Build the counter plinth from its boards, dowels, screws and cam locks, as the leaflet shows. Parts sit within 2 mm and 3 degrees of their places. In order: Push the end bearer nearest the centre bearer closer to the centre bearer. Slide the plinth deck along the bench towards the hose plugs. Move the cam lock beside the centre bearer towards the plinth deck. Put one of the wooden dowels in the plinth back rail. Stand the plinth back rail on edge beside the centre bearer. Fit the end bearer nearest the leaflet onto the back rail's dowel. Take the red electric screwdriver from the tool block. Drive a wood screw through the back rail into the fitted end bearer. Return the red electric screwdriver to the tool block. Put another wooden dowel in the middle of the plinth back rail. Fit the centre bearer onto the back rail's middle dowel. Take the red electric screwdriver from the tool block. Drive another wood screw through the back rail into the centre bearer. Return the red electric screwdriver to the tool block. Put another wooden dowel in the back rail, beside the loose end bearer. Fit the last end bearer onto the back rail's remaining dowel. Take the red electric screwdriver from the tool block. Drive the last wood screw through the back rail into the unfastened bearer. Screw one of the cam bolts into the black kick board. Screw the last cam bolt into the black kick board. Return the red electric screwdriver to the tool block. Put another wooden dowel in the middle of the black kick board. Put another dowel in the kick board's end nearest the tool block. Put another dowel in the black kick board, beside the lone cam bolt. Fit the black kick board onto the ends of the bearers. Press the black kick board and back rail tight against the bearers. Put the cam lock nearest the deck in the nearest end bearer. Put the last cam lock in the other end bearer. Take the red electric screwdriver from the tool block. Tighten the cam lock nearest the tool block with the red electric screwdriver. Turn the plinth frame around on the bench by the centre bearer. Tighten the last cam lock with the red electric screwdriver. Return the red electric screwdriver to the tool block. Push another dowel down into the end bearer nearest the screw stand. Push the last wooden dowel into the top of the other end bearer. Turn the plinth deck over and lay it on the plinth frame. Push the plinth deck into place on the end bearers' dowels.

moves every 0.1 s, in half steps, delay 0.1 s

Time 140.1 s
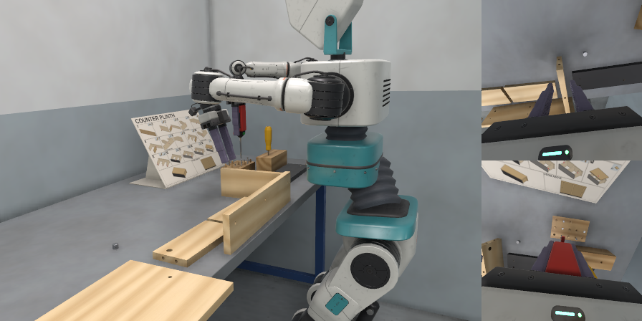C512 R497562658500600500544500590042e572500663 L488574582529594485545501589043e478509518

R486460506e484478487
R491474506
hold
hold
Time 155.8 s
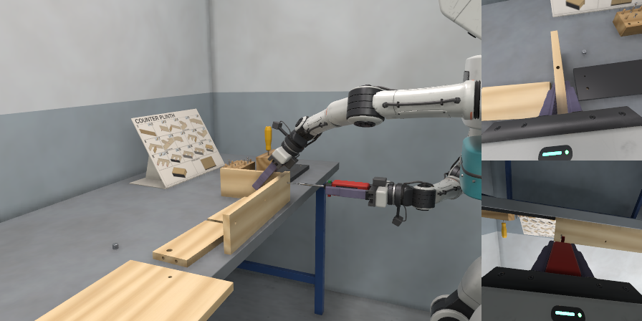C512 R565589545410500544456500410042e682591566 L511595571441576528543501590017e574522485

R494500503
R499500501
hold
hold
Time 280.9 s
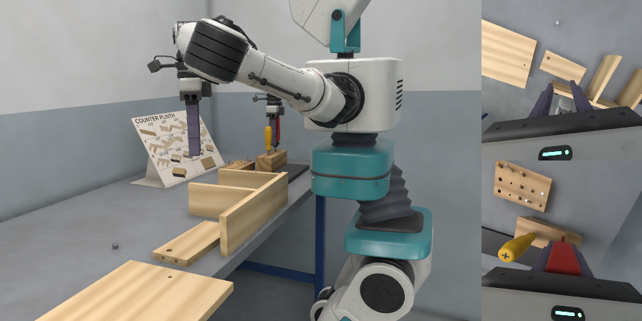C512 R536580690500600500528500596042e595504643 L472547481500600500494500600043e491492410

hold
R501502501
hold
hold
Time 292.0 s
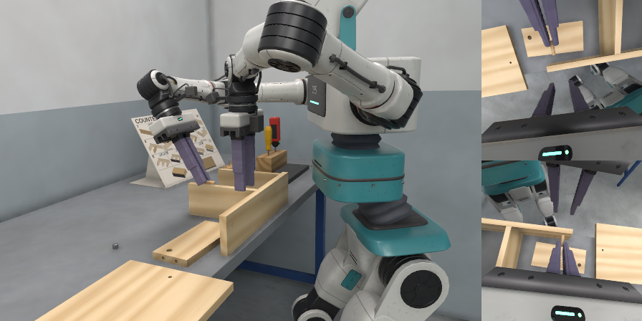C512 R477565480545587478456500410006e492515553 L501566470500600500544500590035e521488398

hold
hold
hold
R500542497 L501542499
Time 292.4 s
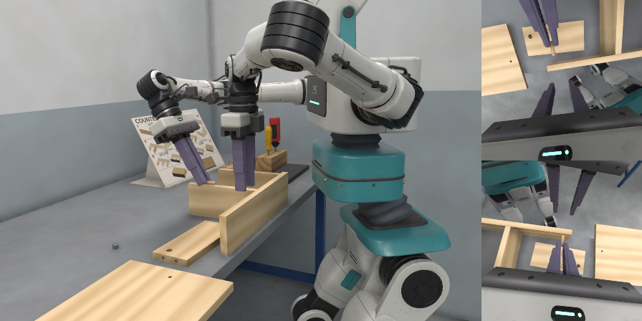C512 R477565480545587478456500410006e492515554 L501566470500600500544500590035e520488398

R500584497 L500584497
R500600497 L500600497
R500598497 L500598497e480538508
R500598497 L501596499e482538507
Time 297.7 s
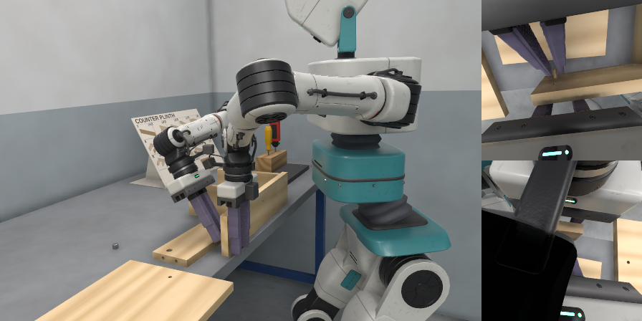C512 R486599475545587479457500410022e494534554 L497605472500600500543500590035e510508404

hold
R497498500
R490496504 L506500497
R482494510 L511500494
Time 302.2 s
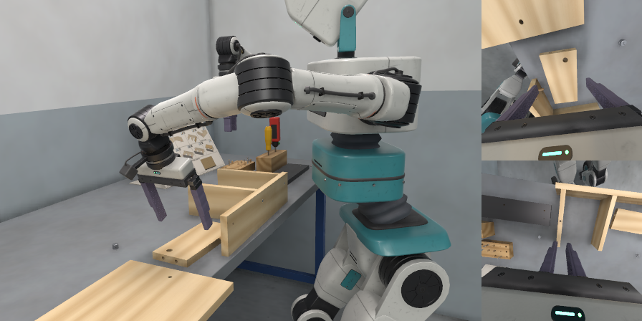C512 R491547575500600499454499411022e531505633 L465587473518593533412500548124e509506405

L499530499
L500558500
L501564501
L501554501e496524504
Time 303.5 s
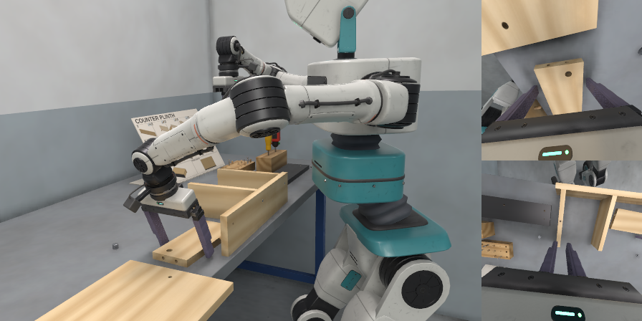C512 R491547575500600499454499411022e530506633 L465604473518593533413500549124e507514407

hold
L500500500500500500460
L500500500500500500490
L500500500500500500490
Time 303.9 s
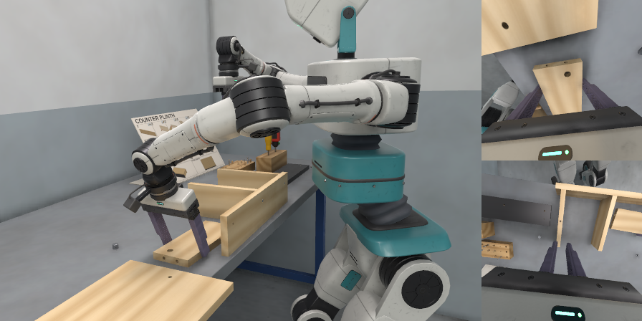C512 R491547575500600499454499411022e530506633 L465604473518593533413500549099e507514407

L500500500500500500490
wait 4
R500496489497484500520 L500472500
R499494479494468500500 L500444500
R500492475493464501500 L500426503503502500500
R502492473492464500500 L504420507507508499500
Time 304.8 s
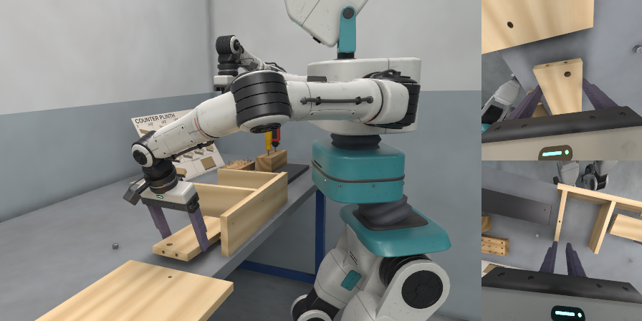C512 R491546572500600497465498406022e529506632 L465598473518593532413500549099e508511406

R502494473492462500500e490494493 L504408513513516501500
R500494475492464500500e490496493 L507400518518522504500
R500492475492464500500e489496491 L510398521520526506500
R500492475492464500500 L510398518521528507500
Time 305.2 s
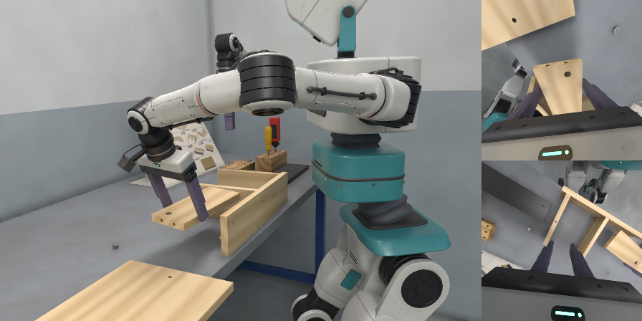C512 R491545567502600492492492401042e527505631 L466579475520590538419494558099e510504404

R500492475493464501500 L510402518521528507500
R502492476493464501500 L511408517521526507500e507482496
R500492475492464503500 L511416517523526509500e506484497
R500494475492464503500 L511424514524526510500e504490496
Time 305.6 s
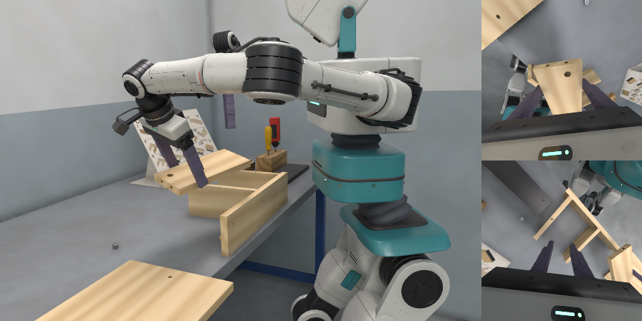C512 R491543561504599487520486403042e524505629 L468558479524585547433479572099e512500403

R500494475492464503500 L511436511521526510500
R500492475489464503500 L511444511521526510500
R500492475489466503500 L511456511523526511500
R500492475490466504500 L511464509521526513500
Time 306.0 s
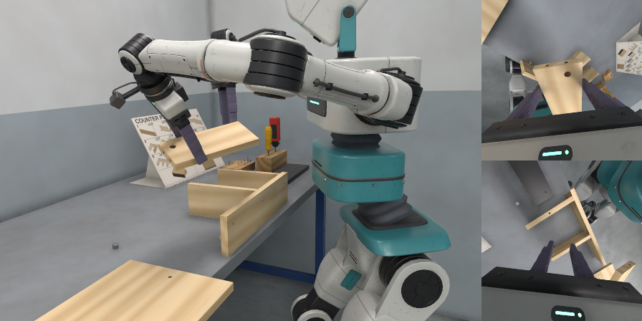C512 R491541555507598481547480414042e522506627 L471543482527579555452462579099e513499402

R502492473490464504500 L513470507521526513500
R503492475490464504500 L513476507523526514500
R502492476490466504500 L514484506523524514500
R500492475489466506500 L514490503523524514500
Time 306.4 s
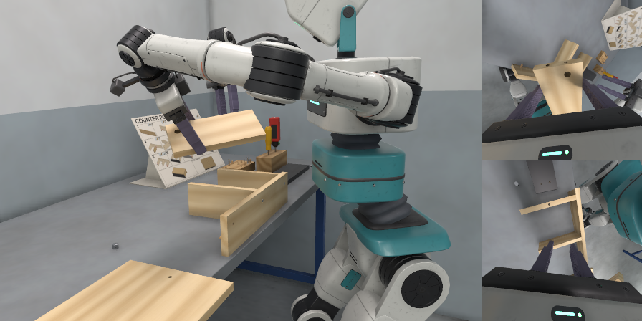C512 R491539549510596475571476434042e518507624 L473536484531572562476442578099e514502400

R500492475489466508500 L513492501523524514500
R500492475489466508500 L513494501520522514500
R502492473487466507500 L508496503511512509500e501506496
R502492473487466507500 Le500496500
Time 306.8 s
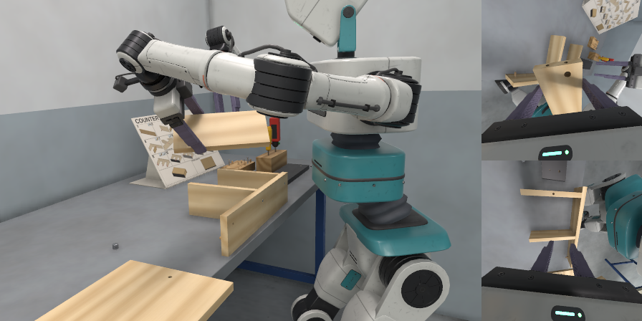C512 R491538544511595471585476454042e516508623 L476534484534566567495430571099e514506398

R500492475490464507500 L500498500
R500492475490464507500
R502492473487466507500
R502492476486468508500
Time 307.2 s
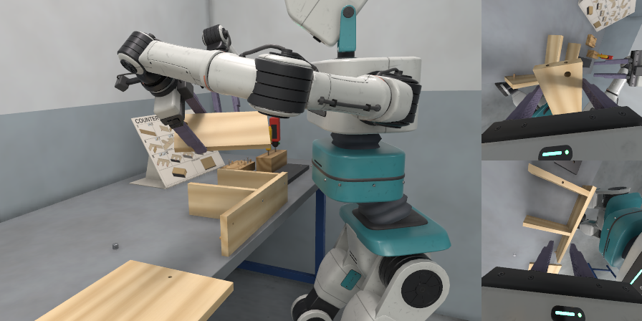C512 R491536538515593466596477481042e512509619 L476534485534566567497429571099e515505398

R502492476487468510500
R502492473487468510500
R500490472486468511500e492504491
R500492475486466511500 L500500500501502499500
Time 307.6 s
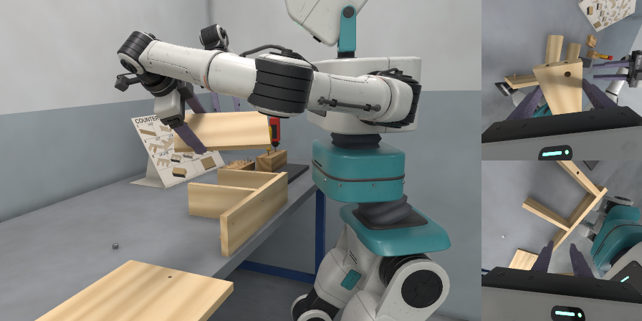C512 R492534533518590461598484507042e510511616 L476534485534566567496429571099e515505398

R502492476486466511500
R502492473486468511500
R500490475486468511500
R500492475486468511500
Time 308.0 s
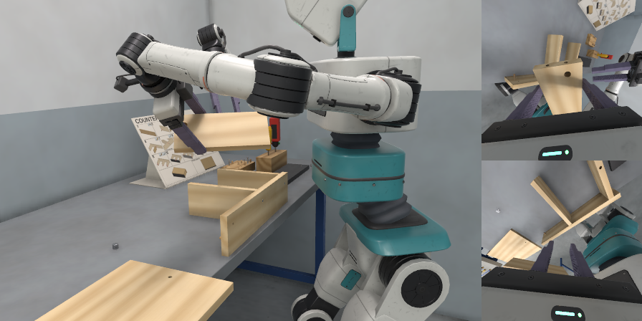C512 R492532527521587456594494534042e507512613 L476535485535565567497429570099e514505398

R502492473486470511500
R502490473484470513500
R500490475483470514500
R500492475483470514500
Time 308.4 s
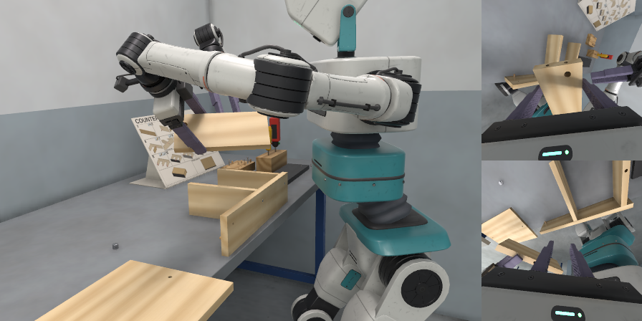C512 R492530521524584452583508555042e504514609 L476535485534565567497429570099e514505398

R502492473483470514500
R502490473483470514500
R502490473483470514500
R502492473483470514500
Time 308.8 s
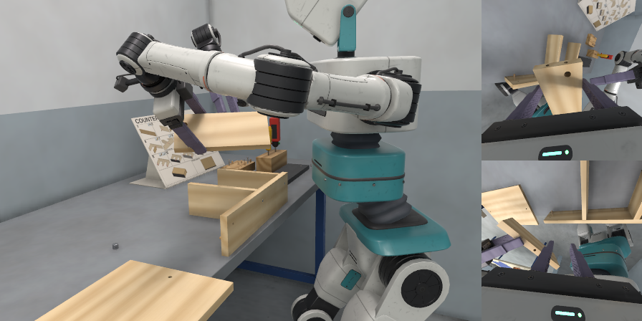C512 R492528515527580447566524571042e502517605 L476535485534565567497429570099e514505398

R500492475483472514500
R500490475483472514500
R502490473482472515500
R502490473480472517500
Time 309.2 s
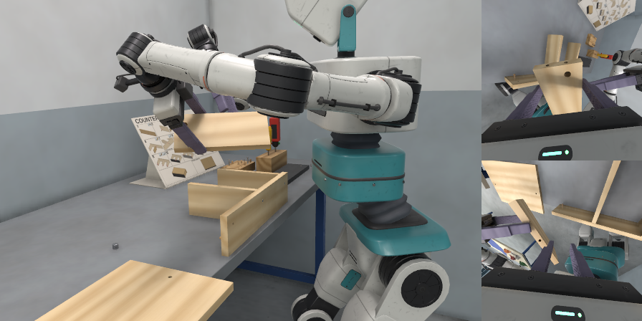C512 R493526509531576443546540579042e499520601 L476535485534565567497429570099e514505398

R500492475482474518500
R500490472482474518500
R500490472480474517500
R502492473480474517500e493508482
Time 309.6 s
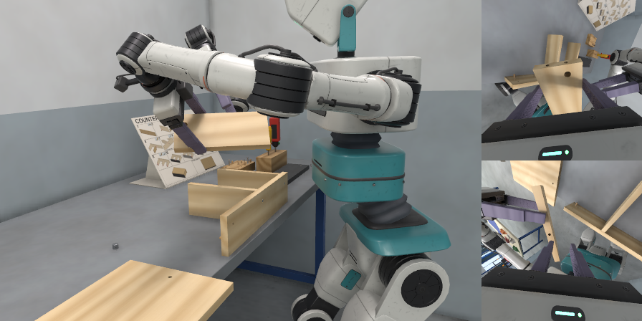C512 R493524503533572439522557579042e497523596 L476535485534565567497429570099e514505398

R502492476480474517500e493506482
R502490476482476515500
R501494484489484511500
hold
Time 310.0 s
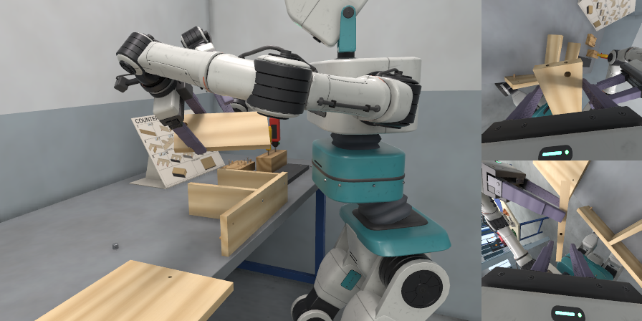C512 R493522498537567436499569572042e496525592 L476535485534565567497429570099e514506398

R500500500500500500500
hold
R503502497
R511516486
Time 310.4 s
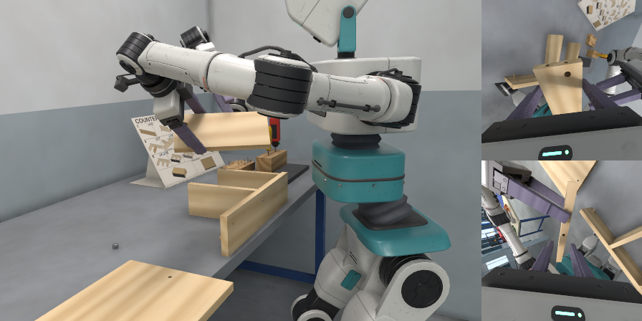C512 R493522497537567436496570571042e496525591 L476535485534565567497429570099e514506398

R520534472
R524542462
R524542459
R523542460
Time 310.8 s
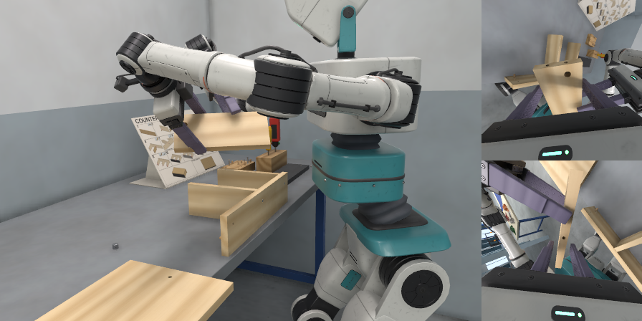C512 R498530489538567436496570571042e496530588 L476535485534565567497429570099e514506398

R523540460
R524542459
R521538462
R511524477
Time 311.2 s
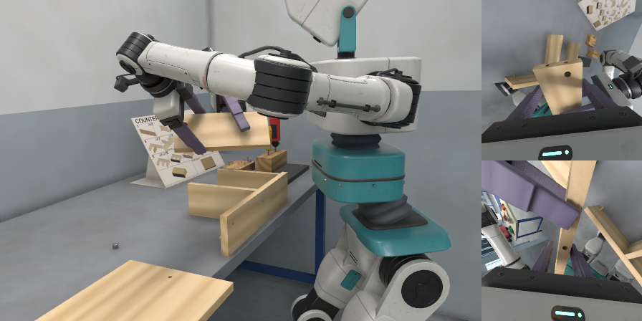C512 R503538481538567436496570571042e496534585 L476535485534565567497429570099e514506398

R504506493
hold
R500500500500500500460
R499500501500500500460
R499500501500500500460
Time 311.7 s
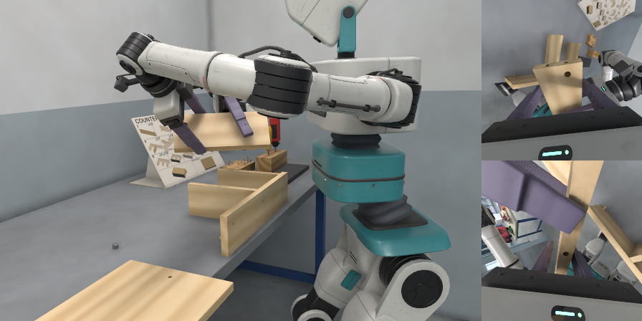C512 R504540480538567436496570571042e496535584 L476535485534565567497429570099e514506398

hold
hold
R500500500500500500477
hold
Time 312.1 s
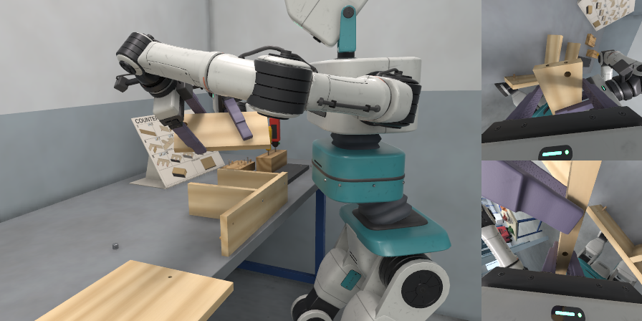C512 R503540480538567436496571571018e496536584 L476535485534565568497429570099e514506398

hold
hold
hold
hold
hold
L501500501500500500526
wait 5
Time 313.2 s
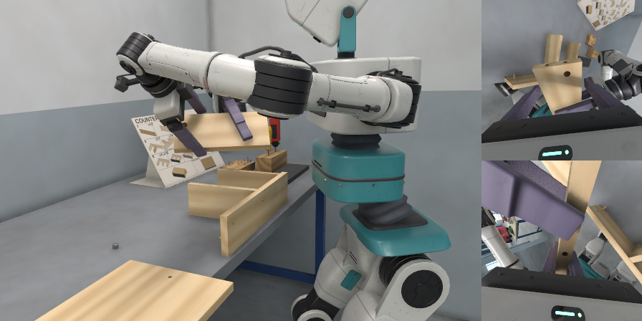C512 R503540480538567436497570571018e496536584 L476534485535565568497429570125e514506398

L500500497
hold
L500494494
L500486486
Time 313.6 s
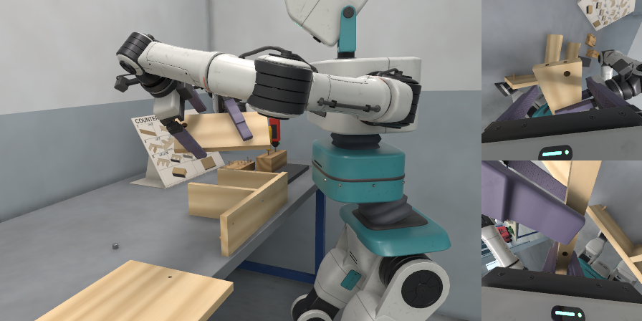C512 R504540480538567436497570571018e496536584 L476534484535565568497429570125e514506398

L502476476
L500470469
L499464465
L497458460
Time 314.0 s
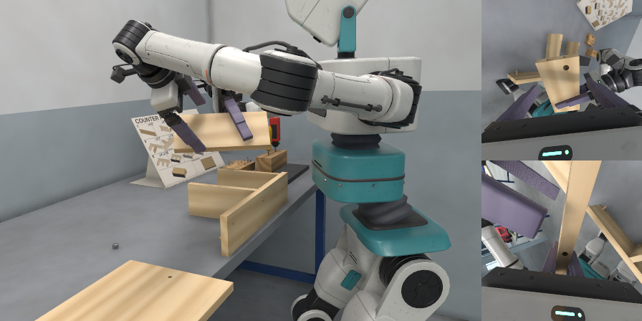C512 R504540480538567436497570571018e496536584 L476529479534565568497429570125e516504397

L497466466
L500484483
L500496497
hold
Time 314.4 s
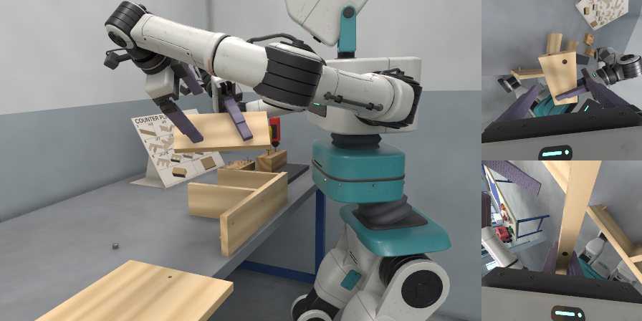C512 R504540480538567436497570571018e496536584 L476523473534565568497429570125e517502396

hold
R458502503513506499500 L541504499491504506460e521490479
R415506502524514496500 L578514499484508513460e544482459
R409520502530518496500 L576540497482508518460e541496459
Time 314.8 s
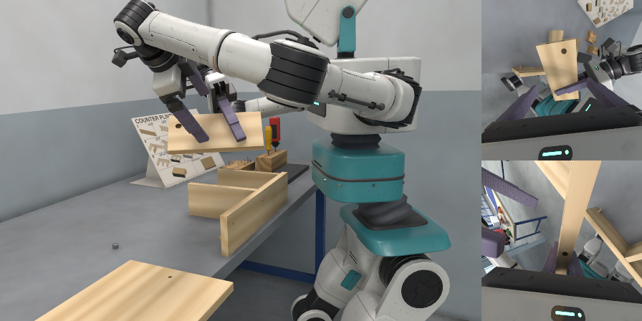C512 R494541480537571440502564577018e494531580 L484524473533571562502433574125e522500392

R422542504531518497500 L555568496480510517500e528506472
R438566505530518496500 L535586496483510514500
R455586505530518496500 L523594497483510514460
R465594507528518497500 L518596496483510514460
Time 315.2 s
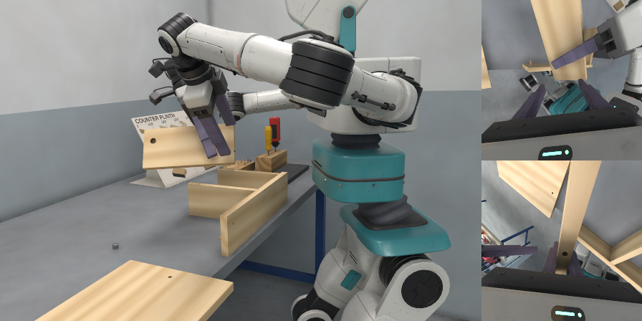C512 R481555481533582453515544588018e492527573 L493542473528582550515445582085e526503387

R467596507528518497500 L517596494483510514460
R469598506530518496500 L516596496483508514460e501514496
R469598506530518496500 L516596496483508514500e500512497
R470596507528516497500 L516596496484508515471e499516499
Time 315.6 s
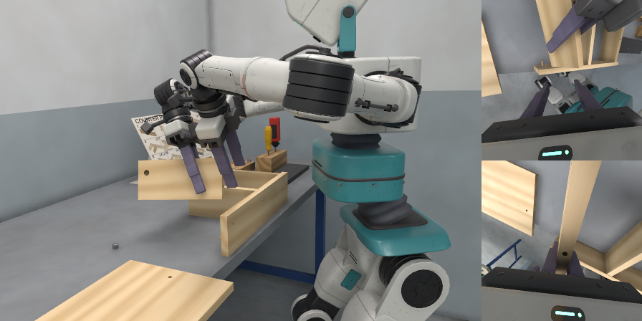C512 R474577482531590468529523593018e492530566 L497564472522591536526459587045e526507386

R469594508528516497500 L516596496484508515500e494518503
R467594507528518497500 L516594496483510514500
R470588504527516499500 L516594496483510514500
R483552503517510500500 L516594496484508515500
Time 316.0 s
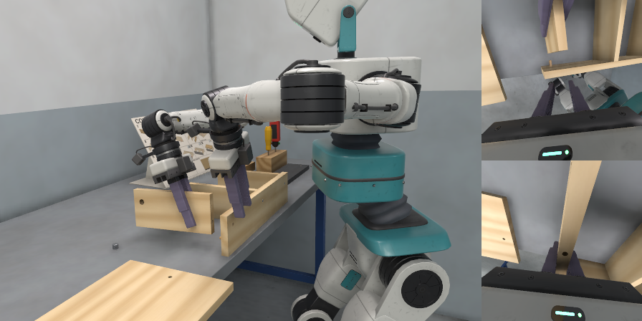C512 R468595483532593482539504592018e494532556 L500582471515596525535472589035e525510387

R493514501 L514586494486508514500
L510552499490506510500
hold
hold
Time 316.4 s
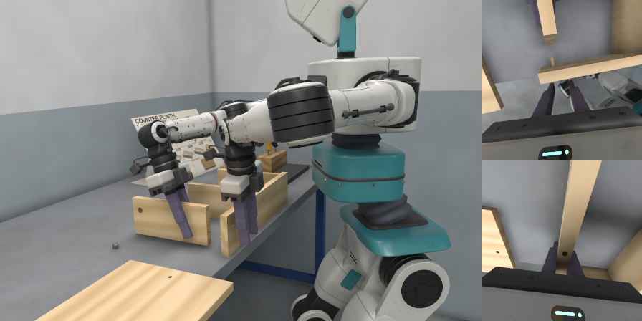C512 R466600484531594486542500591018e495533550 L503597470507599515542483589035e521516390

hold
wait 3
R500496500
hold
hold
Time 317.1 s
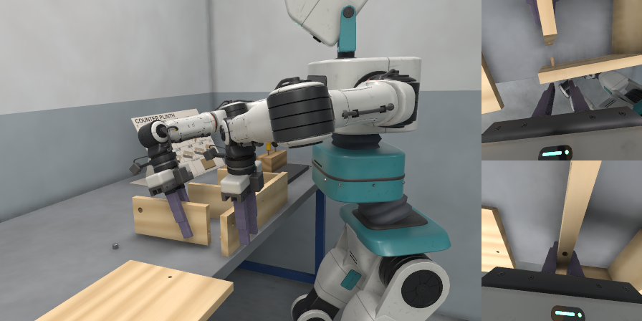C512 R467599484531594486542500591018e495533550 L503597470507599516542483589035e521515390

hold
R511506494 L492514503
R523512489 L486528506
R524512490 L484530507e487508513
R520506492 L484524507
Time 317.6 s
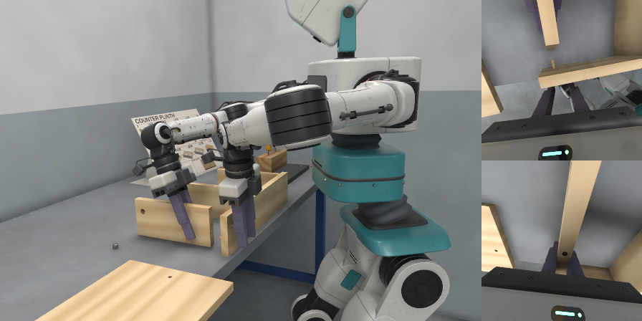C512 R469601482531594486542500591018e495534551 L501600471507598516542483589035e520517391

R513502493 L484512507
R509500494 L490504504
R506500497501498499500 L494500503
hold
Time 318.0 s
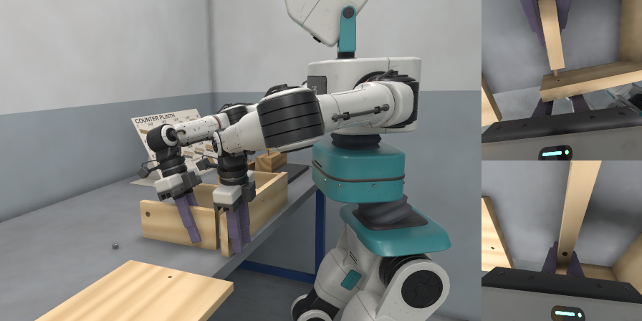C512 R472602481531594486542500591018e495535551 L498603472507599516542483589035e518518393

R500500500500500500500
hold
R500500500
R501500499
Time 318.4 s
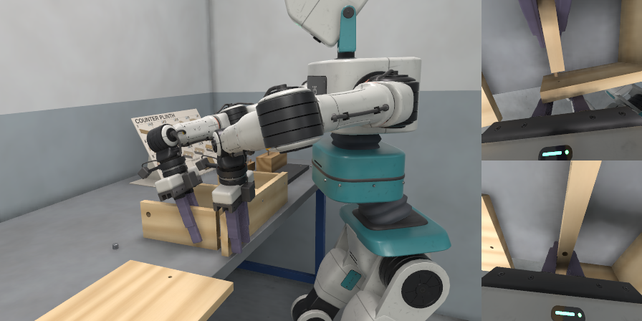C512 R472602481531594486541499591018e495535551 L498603472507599516542483589035e518518393

R504500499
R508500497
R510500496
R510500496
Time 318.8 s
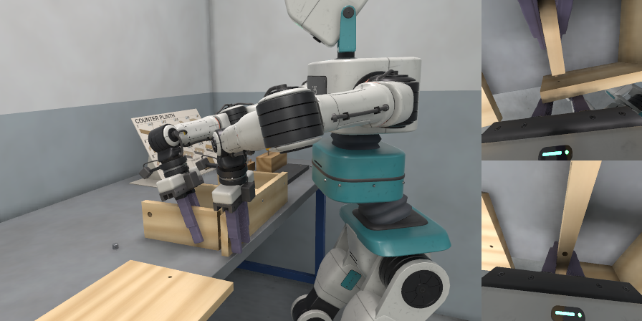C512 R474602480531594486542500591018e495536552 L498603472507599516542483589035e518518393

R510500496 L499500501
R511500494 L496500501
R513500493 L493498504
R516500493 L490498504500500500500
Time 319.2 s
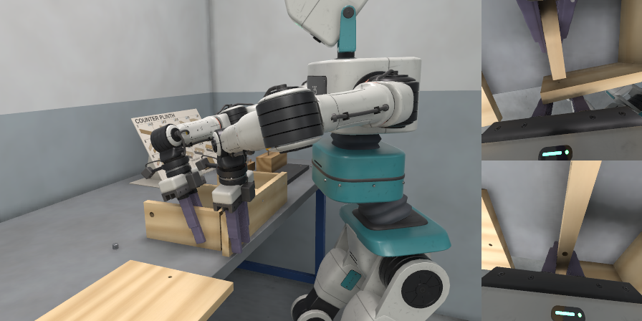C512 R475602480531594486542500591018e495536552 L498603472507599516542483589035e517518393

R518500490 L489498506
R521502490 L486498506
R523502489 L484498507
R526502486 L482498507
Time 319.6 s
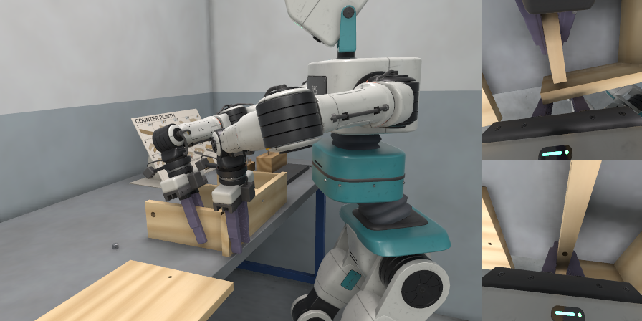C512 R476602479531594486542500591018e495536552 L498603472508598516541483589035e517518394

R528502486 L480498508
R531502483 L479498510
R533502485 L477498511
R535502482 L474498511
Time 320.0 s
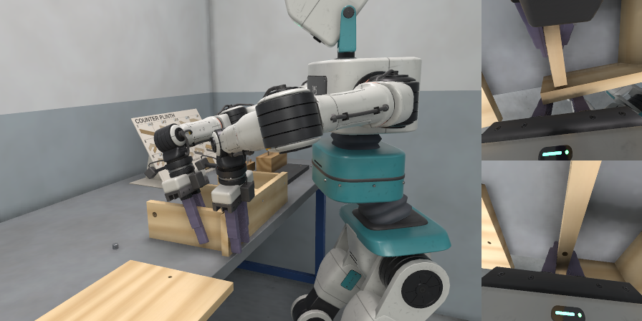C512 R477602479531594486543500590018e495537553 L497603473508598516542483589035e517518394

R537502480 L472498511
R540502478 L472498511
L472498511
hold
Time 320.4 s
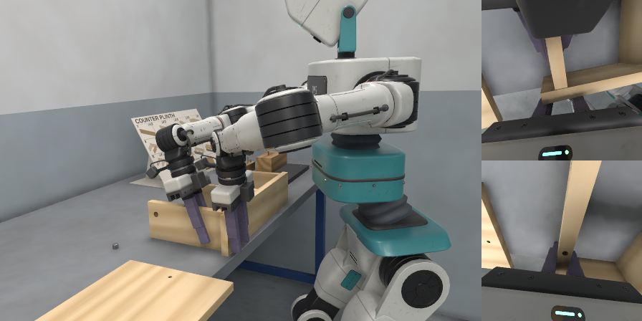C512 R478602479530594486543500590018e495537553 L497603473507598516542483589035e517518394

hold
R530502482 L476498510
R527502485 L480498508
R521502487 L484500507
R518502490 L489500506
R514500492 L493500504
R509500494 L497500503
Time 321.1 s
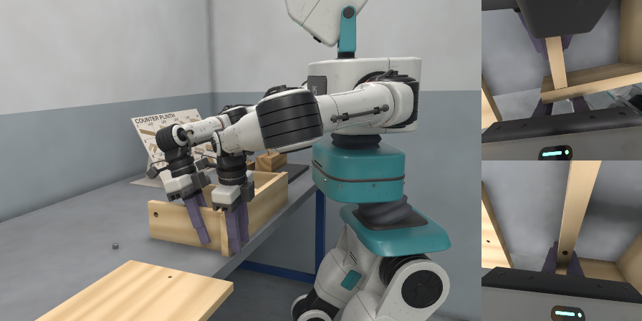C512 R478602479531594486543499591018e495537553 L497603473507598516542483589035e517518394

R506500497 L501500501
R500498500500498500526 L504500501
hold
L503500500
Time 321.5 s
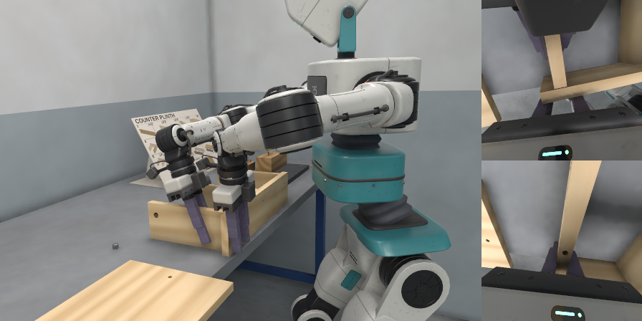C512 R478602479531594486542500591018e495537553 L498603473507598516542483589035e517518394

hold
hold
hold
R500498500 L501500499
R500480500 L507500496
